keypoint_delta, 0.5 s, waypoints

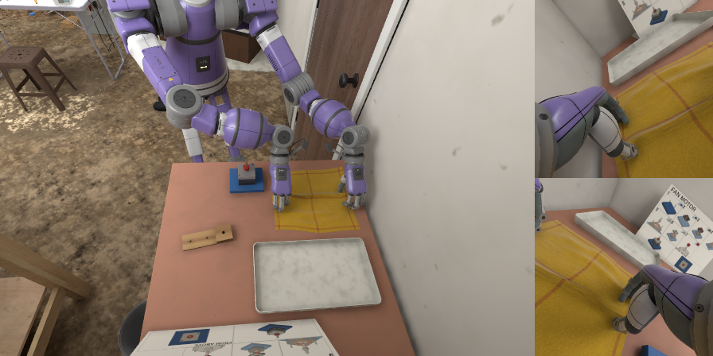R 94 750 479, 0 100 -1, 6 -1 -100, 38, tips 15 19 124, 21 61 123, 4 82 124, -12 74 122. L 313 750 489, 0 100 -1, -18 1 98, 45, tips 15 -9 125, 21 -62 124, 4 -75 125, -13 -70 122. Base. Camera 1564, 5 80 60, 100 -6 0

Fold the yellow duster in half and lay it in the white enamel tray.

R499503498502500471498500526t501518497i500489499m500488499r500489500 L500503499506501464494501533t501475496i500511498m500512499r500512500 B500500500
